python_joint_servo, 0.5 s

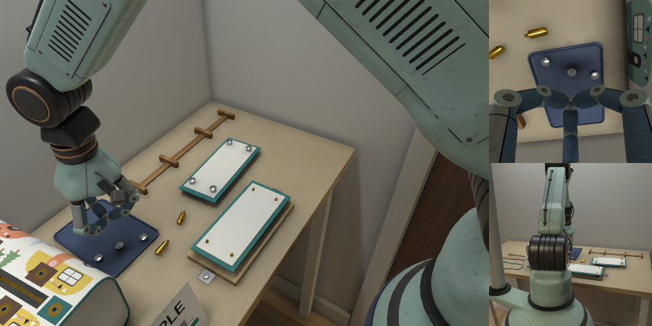R joints -25 37 94 -5 43 -33, 474 225 70, 0 0 -100, 48 88 0, 10, tips 0 -13 131, 12 7 132, -11 7 132. Torso joints 279. Base. Camera 12 347 540, 54 -54 -65, -72 -69 -3
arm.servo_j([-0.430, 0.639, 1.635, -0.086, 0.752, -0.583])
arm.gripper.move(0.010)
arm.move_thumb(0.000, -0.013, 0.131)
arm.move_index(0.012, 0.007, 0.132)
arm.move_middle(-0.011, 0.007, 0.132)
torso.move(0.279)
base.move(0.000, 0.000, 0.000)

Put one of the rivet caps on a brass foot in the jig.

arm.servo_j([-0.394, 0.488, 1.942, -0.100, 0.597, -0.213])
arm.gripper.move(0.000)
arm.move_thumb(0.000, -0.010, 0.130)
arm.move_index(0.007, 0.004, 0.129)
arm.move_middle(-0.007, 0.004, 0.129)
